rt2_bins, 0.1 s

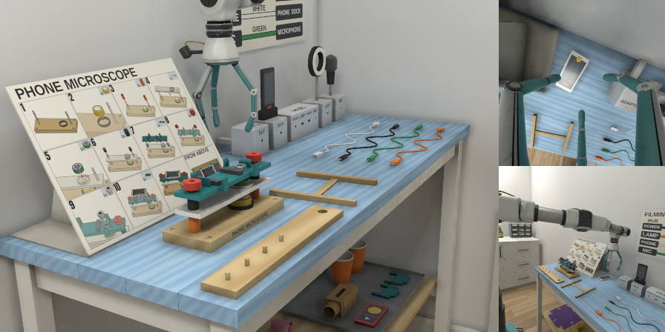R 744 -317 100, -1 1 -100, -19 -98 0, 99, tips 0 -56 199, 48 28 200, -48 28 200. Base. Camera -41 847 412, 50 -82 -28, -85 -52 -3

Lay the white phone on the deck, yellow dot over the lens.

0 129 132 119 128 128 128 111 128 128 128 128 128 128 128 128 128 128 128 128
